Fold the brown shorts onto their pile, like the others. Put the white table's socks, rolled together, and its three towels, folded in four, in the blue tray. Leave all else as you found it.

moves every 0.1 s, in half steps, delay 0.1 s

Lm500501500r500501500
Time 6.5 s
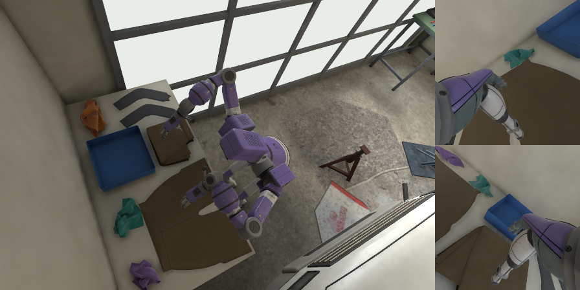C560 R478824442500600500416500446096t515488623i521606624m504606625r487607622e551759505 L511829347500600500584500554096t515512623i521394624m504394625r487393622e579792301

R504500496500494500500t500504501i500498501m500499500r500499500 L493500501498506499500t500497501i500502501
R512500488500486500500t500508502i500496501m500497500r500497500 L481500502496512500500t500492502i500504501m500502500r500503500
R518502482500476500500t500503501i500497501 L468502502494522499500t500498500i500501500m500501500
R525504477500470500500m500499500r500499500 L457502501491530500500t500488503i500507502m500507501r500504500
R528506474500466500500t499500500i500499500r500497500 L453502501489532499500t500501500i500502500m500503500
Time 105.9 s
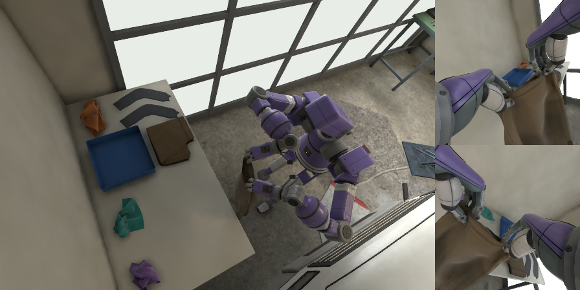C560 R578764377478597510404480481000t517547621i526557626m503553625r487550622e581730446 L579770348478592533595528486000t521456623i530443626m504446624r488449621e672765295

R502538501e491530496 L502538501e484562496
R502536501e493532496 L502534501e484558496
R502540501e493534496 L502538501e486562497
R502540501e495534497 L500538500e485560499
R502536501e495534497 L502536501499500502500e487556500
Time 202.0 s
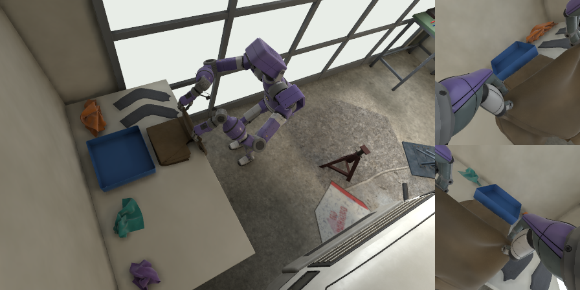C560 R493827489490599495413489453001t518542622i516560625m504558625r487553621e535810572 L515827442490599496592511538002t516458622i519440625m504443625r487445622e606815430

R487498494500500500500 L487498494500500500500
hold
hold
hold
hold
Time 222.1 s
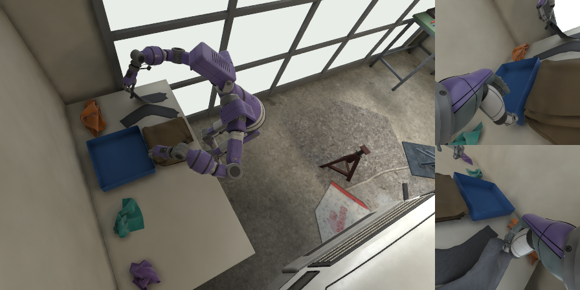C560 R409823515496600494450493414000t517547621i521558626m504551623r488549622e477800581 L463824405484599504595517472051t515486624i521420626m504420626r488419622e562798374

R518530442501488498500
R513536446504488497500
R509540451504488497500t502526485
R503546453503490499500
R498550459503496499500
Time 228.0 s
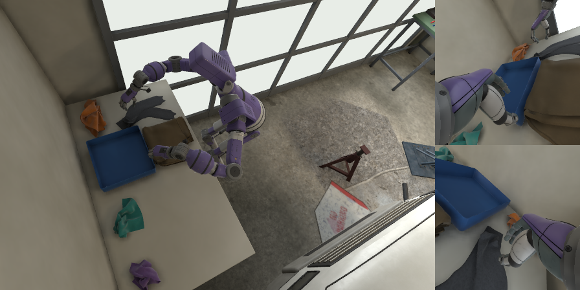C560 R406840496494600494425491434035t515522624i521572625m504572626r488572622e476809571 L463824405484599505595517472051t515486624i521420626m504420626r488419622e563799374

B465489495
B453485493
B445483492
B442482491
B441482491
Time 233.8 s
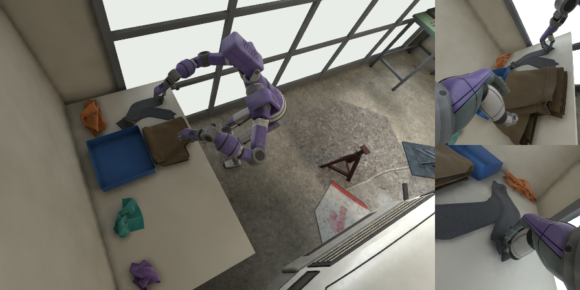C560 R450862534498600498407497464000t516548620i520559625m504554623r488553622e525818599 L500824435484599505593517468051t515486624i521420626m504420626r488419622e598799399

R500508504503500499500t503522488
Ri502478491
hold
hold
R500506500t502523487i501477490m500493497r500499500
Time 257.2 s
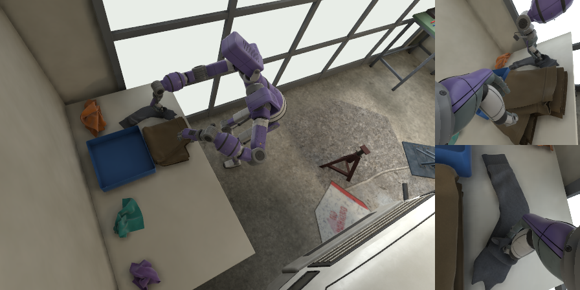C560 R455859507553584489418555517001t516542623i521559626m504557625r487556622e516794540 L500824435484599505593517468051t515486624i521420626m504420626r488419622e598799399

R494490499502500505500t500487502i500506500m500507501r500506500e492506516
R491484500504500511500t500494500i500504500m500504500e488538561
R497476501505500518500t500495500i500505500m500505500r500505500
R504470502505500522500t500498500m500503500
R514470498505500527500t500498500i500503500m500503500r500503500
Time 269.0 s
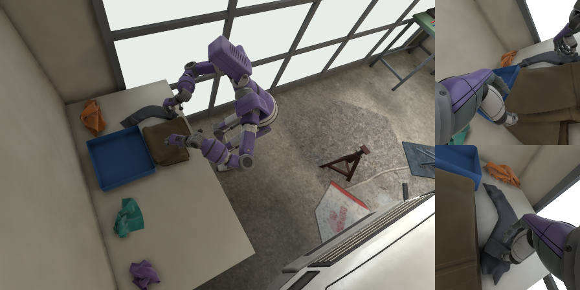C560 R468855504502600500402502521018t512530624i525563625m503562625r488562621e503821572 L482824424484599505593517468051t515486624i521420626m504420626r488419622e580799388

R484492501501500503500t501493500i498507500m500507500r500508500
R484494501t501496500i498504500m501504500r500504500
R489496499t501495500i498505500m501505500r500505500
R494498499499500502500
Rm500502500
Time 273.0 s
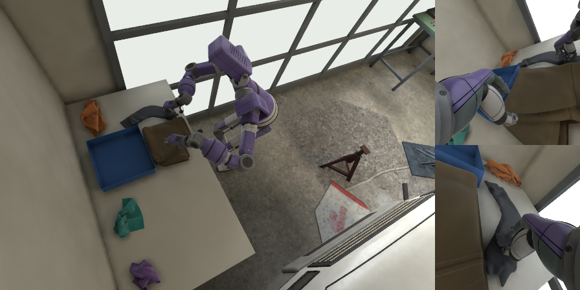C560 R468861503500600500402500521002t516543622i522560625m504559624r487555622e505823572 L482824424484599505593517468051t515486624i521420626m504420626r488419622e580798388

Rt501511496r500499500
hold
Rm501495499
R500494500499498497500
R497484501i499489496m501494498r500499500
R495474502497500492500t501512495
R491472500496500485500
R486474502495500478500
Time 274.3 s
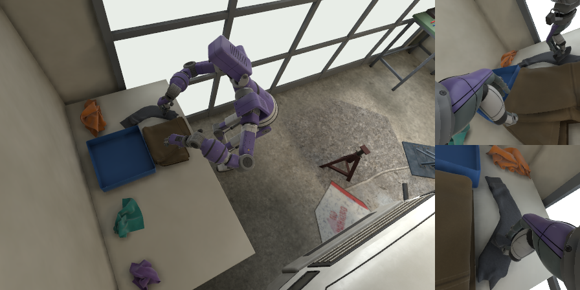C560 R463853504527596495406527519002t517542622i521560625m505559625r488554622e501818570 L482824424484599505593517468051t515486624i521420626m504420626r488419622e580798388

R471500506495500473500
R471504506495500473500
R471508504495500475500
R472514506495500475500
R471516506495500475500
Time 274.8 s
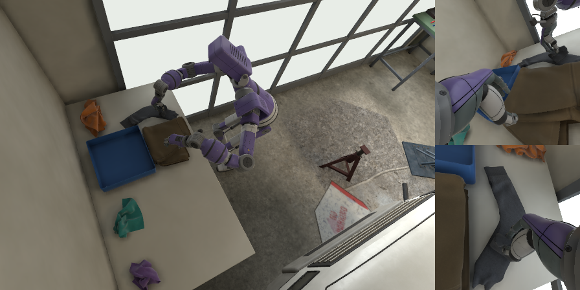C560 R455854505551585490416552517002t517542622i521559625m505558625r488554622e499814563 L482824424484599505593517468051t515486624i521420626m504420626r488419622e580798388

R468520506495500475500
R473522505495500478500
R480518504497500483500
R488510501498500490500
hold
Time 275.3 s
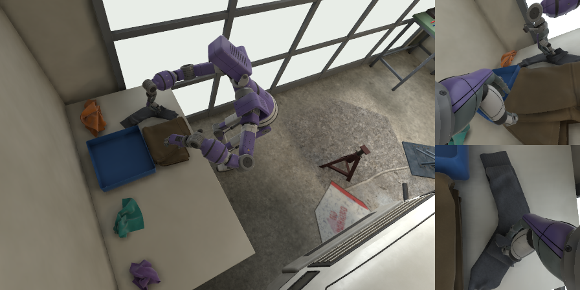C560 R450857506566574487427567515002t517542622i521559625m505558625r488554622e497809555 L482824424484599505593517468051t515486624i521420626m504420626r488419622e580798388

R499502502
hold
hold
hold
R500500500500502500500i499490497
R497498501t500508497i499492498m500497499r500501500
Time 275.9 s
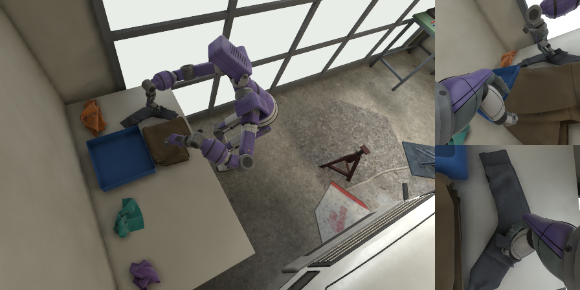C560 R450858506566574486427567515002t517542622i521559625m505558625r488554622e497809554 L482824424484599505593517468051t515486624i521420626m504420626r488419622e580798388

Rt499498501i500498500m499501500r500505500
R497496501t498490502i500504500m499505500r500509500
R496492500501500503500i500503500m500503500r500506500
R493482501502500510500t499487501i500508500m500507500r500508500
R492472503505500518500t500496500i500502500m500502500r500502500
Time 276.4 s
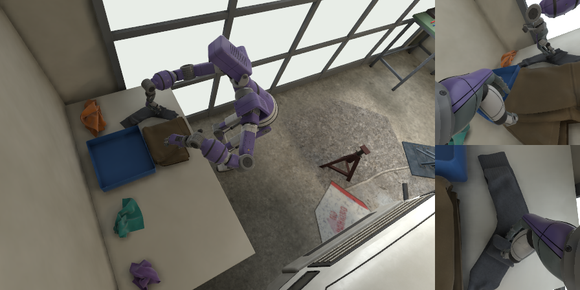C560 R448856506564576487426565516017t515531624i521563625m504563625r487563622e496808555 L482824424484599505593517468051t515486624i521420626m504420626r488419622e580798388

R496466503505500525500t500494500i500506500m500506500r500506500
R504466500506500529500t500498500i500502500m500503500r500503500
R517474497507500530500t500495500i500505500m500505500r500505500e505510545
R531482495507500530500t500498500i500502500m500502500r500502500
R541486494507500530500t500496500i500504500m500503500r500503500
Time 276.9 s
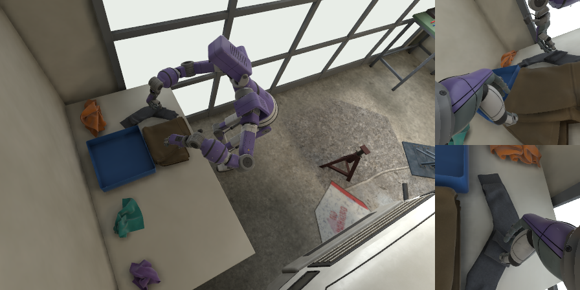C560 R449849507544589491413545519029t515525624i521569625m504569625r487570622e497810562 L482824424484599505593517468051t515486624i521420626m504420626r488419622e580799388

R549490491506500529500m500503500r500503500
R554498491506500529500t500497500i500503500
R559504489507500530500t500498500m500502500r500502500
R561516490506500528500
R561524490505500525500t501498500i500501500m500501500r500501500
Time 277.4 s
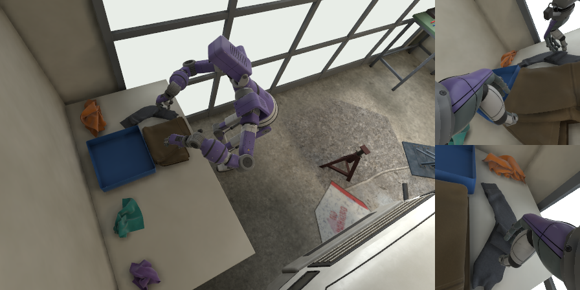C560 R463849504515599497403515521037t514521624i521573625m504573625r487573622e501817571 L482824424484599505593517468051t515486624i521420626m504420626r488419622e580799388

R561532490505500522500r500501500e515526505
R556532490505500521500t500499500e513524500
R544528493504500515500e511520496
R529520494502500510500
R514510498
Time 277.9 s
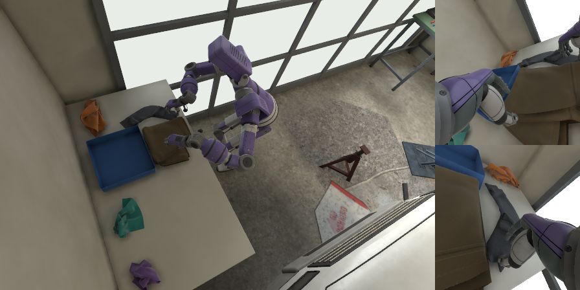C560 R475856502499600500402499521039t515520624i521574625m504573625r487574622e504822572 L482824424484599505593517468051t515486624i521420626m504420626r488419622e580799388

hold
hold
hold
R498506499
R496514500501498498500
R497518501
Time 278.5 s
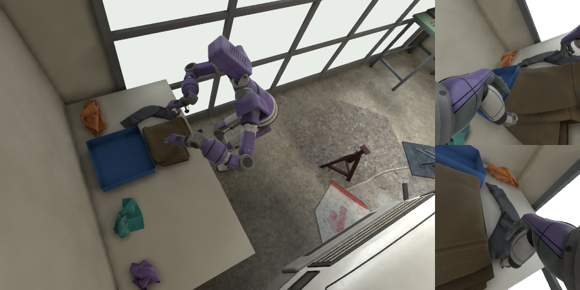C560 R476857502498600500402498521039t515520624i521574625m504573625r487574622e504823571 L482824424484599505593517468051t515486624i521420626m504420626r488419622e580799388

R497516501
R498510499
hold
hold
hold
R500502500
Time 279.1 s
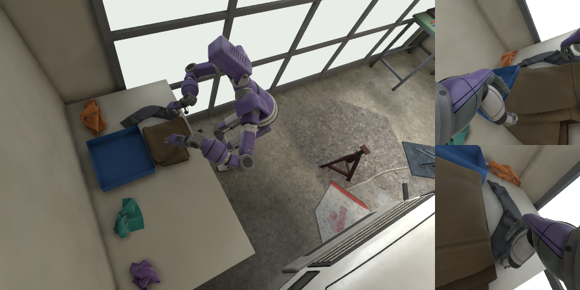C560 R475860502499600500402499520039t515520624i521574625m504573625r487574622e505824572 L482824424484599505593517468051t515486624i521420626m504420626r488419622e580799388

R500504500
R499506502
R499508502
R500508500
R500506500
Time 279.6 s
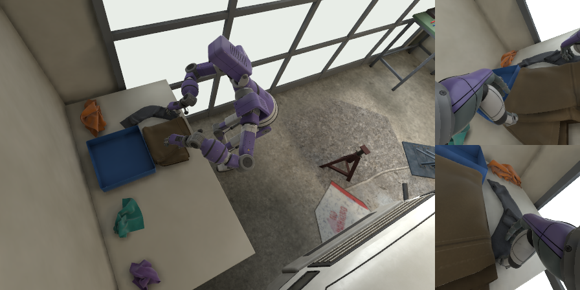C560 R475862502499600500402499520039t515520624i521573625m504573625r487574622e506825572 L482824424484599505593517468051t515486624i521420626m504420626r488419622e580799388

R502508501
hold
R500506500t500503500i500499500r500496500
Rt501511499i500495500m500498500r500494500
Rt501518496i500491498m500496499
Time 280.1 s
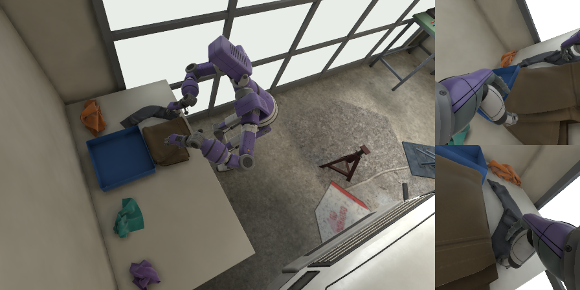C560 R475862502498600500402498520038t515520624i521573625m504573625r487572622e506825572 L482824424484599505593517468051t515486624i521420626m504420626r488419622e580799388

Rt502519495i500489498m500494499r500497500
R500506500t501513496i500491498m500494499r500497500
Rt500506499m500496500r500496500
R500506500t499498502i500499501r500496500
Rt499494503i500501501m500499501r500496500
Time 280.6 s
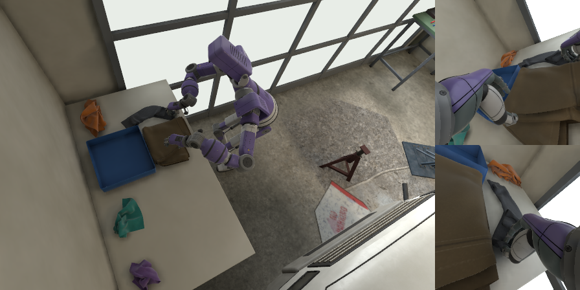C560 R475862502498600500402498520007t516541620i521561623m504565623r487565622e506825572 L482824424484599505593517468051t515486624i521420626m504420626r488419622e580799388

Rt499493502i500502501r500497500
Ri500502501m500500501r500497500
Rt500496501i500502501r500499500
R499508502t500495502i500504502m500502502r500502500
Rt500495502m500501502r500505500
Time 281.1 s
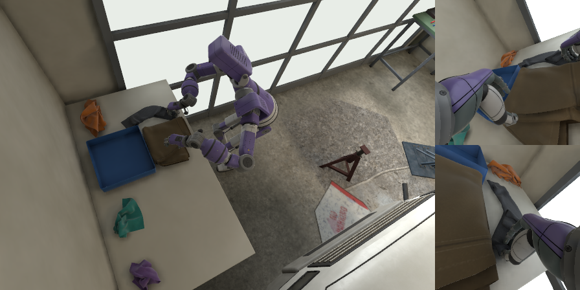C560 R475862502498600500402498520014t515533623i521561624m504564624r487561622e506825572 L482824424484599505593517468051t515486624i521420626m504420626r488419622e580799388

R499506502t500494502i500505502m500502502r500504500
R499508502t500498501i500503501m500502501r500498500
R497508501t500507499i500498500m500499500r500494500
Rt501515496i500493498m500497499
R499506502t501516495i500492498m500496499
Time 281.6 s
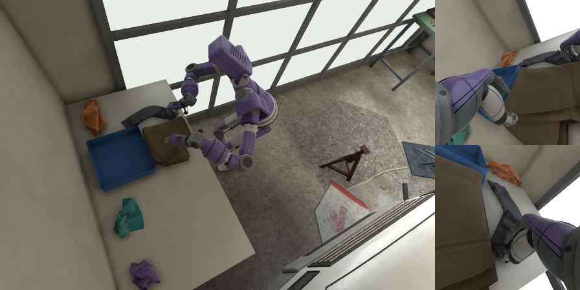C560 R474862502498600500402498520013t515534624i521562625m504563624r487561622e506825572 L483824424484599505593517468051t515486624i521420626m504420626r488419622e580799388

Rt501513495i500493498m500496499r500498500
R499504502t501510496i500494498
R497506501m500498500r500498500
Ri500493498m500498500
Rt501510496
Rr500499500
R499508502i499493498m500498499
Rr500499500
R497506501t501511496
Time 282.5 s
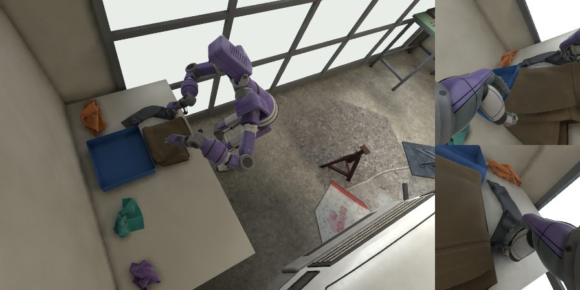C560 R474862503498600500402498520000t516542621i521557624m504558623r487557622e506825572 L482824424484599505593517468051t515486624i521420626m504420626r488419622e580799388

Ri500493498
Rm500498500
Ri500492498r500499500
Rt502512496m500497500
Ri499492497r500499500
Rt502513495i499492497r500499500
Ri499491497m501497499r500498500
Rt502513495
hold
Rm500497499
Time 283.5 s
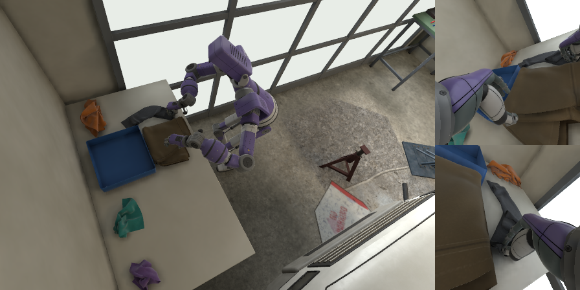C560 R473862503498600500402498520000t515542622i520557625m505557624r487553622e506825572 L482824424484599505593517468051t515486624i521420626m504420626r488419622e580799388

R499506502t502514495
R497500501502502496500
R496494503t502514494i500490496
R495486502501500494500t502514494m500496498r500499500
R495480502499500493500
R496478500499500493500
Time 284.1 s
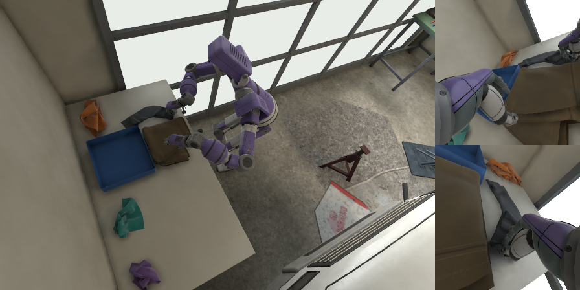C560 R473860503502600501402501521000t516543623i521557625m504557624r487553622e505824572 L482824424484599505593517468051t515486624i521420626m504420626r488419622e580799388

R496482500498500495500
R497486501m500496499
R497492501499500497500
hold
Ri499489496
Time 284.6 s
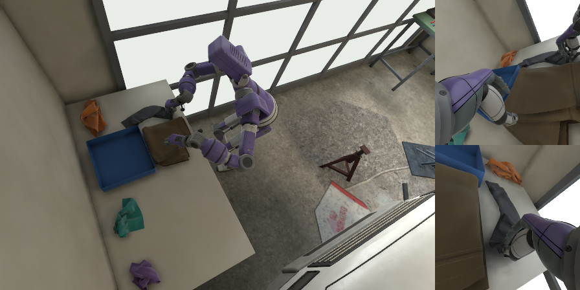C560 R472856503505600500402505521000t516543623i521557625m504556625r487553622e504822572 L482824424484599505593517468051t515486624i521420626m504420626r488419622e580799388

hold
hold
R493494501498500495500
R485486504497500487500
R475480505495500482500
R471480506494500477500
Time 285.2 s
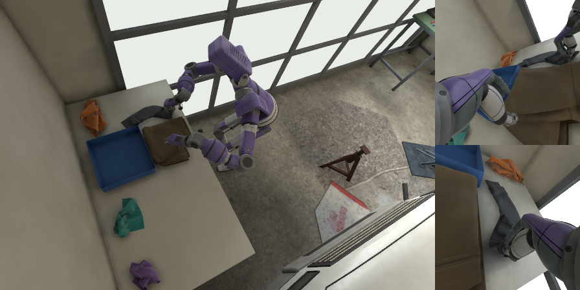C560 R470854503513599498403513521000t515543623i521557625m504556625r487553622e503821571 L482824424484599505593517468051t515486624i521420626m504420626r488419622e580799388

R468484506493500474500
R466490506493500474500
R466494506495500475500
R466494506495500473500
R466498506494500472500
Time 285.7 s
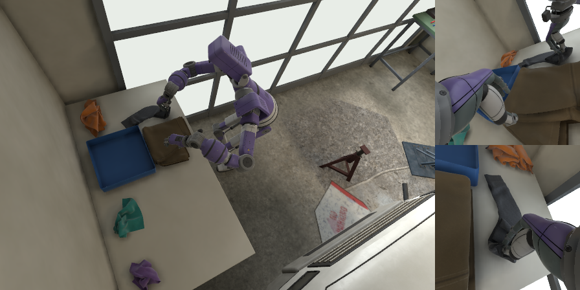C560 R462851505536593493409537519000t515543623i521557625m504556625r487553622e500816569 L482824424484599505593517468051t515486624i521420626m504420626r488419622e580799388

R466500506493500474500
R466502506495500475500
R465502507496500476500
R463506506495500475500
R463512506495500475500
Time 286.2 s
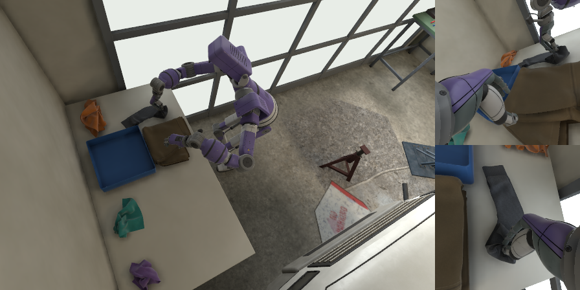C560 R454851506557581488421559517000t515543623i521557625m504556624r487553622e497811561 L482824424484599505593517468051t515486624i521420626m504420626r488419622e580799388

R463516506495500475500
R468518506495500475500
R473516505496500480500
R482512505497500487500t502515494
hold
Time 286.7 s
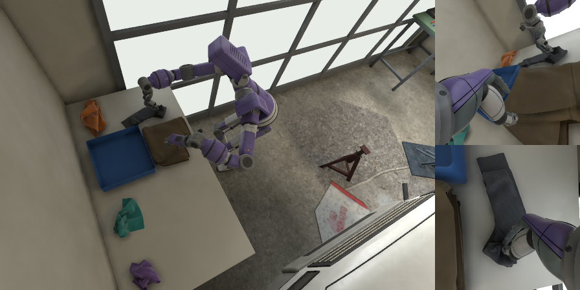C560 R447854507572568485433573514000t515543623i521557625m504556624r487553622e495803548 L482824424484599505593517468051t515486624i521420626m504420626r488419622e580799388

R496504503
Rm500496498
Ri500489496r500499500
hold
R495500502503500504500
R487500503503500508500
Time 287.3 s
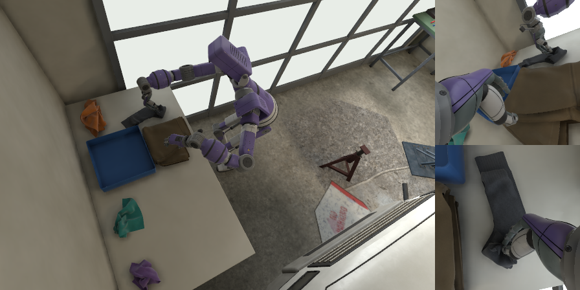C560 R446855507572567485434574514000t516543623i522557625m503555624r487552622e495800545 L482824424484599505593517468051t515486624i521420626m504420626r488419622e580799388

R481502502503498513500
R479506501504498515500
R484510501505498518500
R487514503504498520500
R492514503501498516500
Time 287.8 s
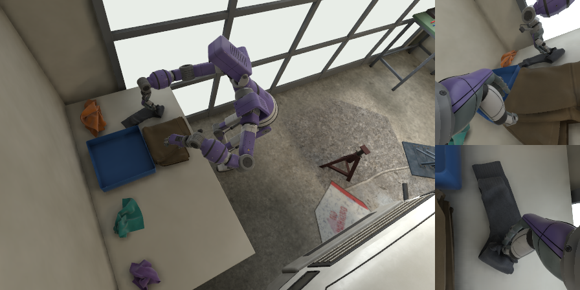C560 R442856508565575488426566515000t516543623i522557625m503555624r487552622e495801546 L482824424484599505593517468051t515486624i521420626m504420626r488419622e580799388

R496510500500498509500
R498504499500498504500
hold
hold
R499500502502500501500
